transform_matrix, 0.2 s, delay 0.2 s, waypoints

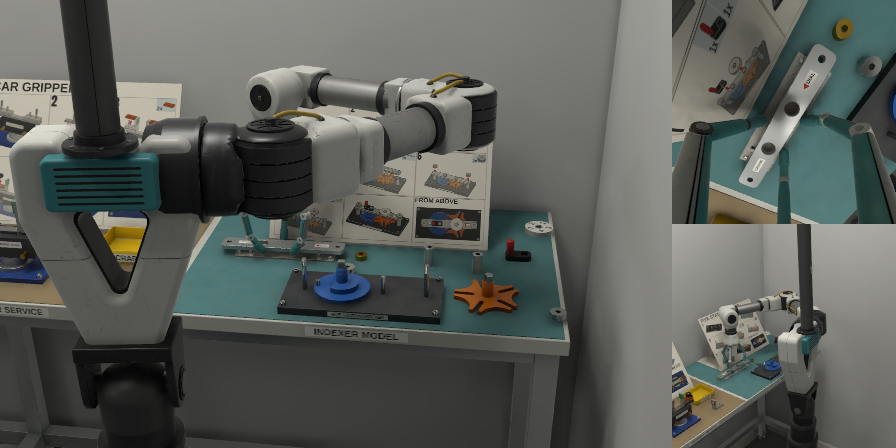R 479 -179 22, -4 1 -100, -99 16 4, 54, tips 0 -34 199, 29 16 199, -29 17 199. Base. Camera -999 -286 766, 90 0 -43, -1 -100 -2
matrix: -0.164 -0.986 -0.040 0.479 -0.986 0.164 0.007 -0.179 0.000 0.041 -0.999 0.022; gripper: 0.054; thumb: 0.000 -0.034 0.199; index: 0.029 0.016 0.199; middle: -0.029 0.017 0.199
base: 0.000 0.000 0.000

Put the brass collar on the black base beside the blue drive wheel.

matrix: -0.164 -0.986 -0.038 0.479 -0.987 0.163 0.007 -0.179 0.000 0.039 -0.999 0.028; gripper: 0.057; thumb: 0.000 -0.035 0.199; index: 0.030 0.018 0.199; middle: -0.031 0.018 0.199
